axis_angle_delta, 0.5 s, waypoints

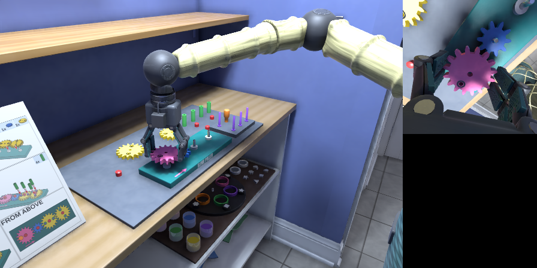R 737 -6 80, 0 0 -100, -89 -45 0, 81. Base. Camera 215 474 491, 57 -69 -45, -77 -64 0

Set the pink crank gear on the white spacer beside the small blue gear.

position: 0.0 0.0 -0.9; gripper: 7.2
base: 0.0 0.0 0.0
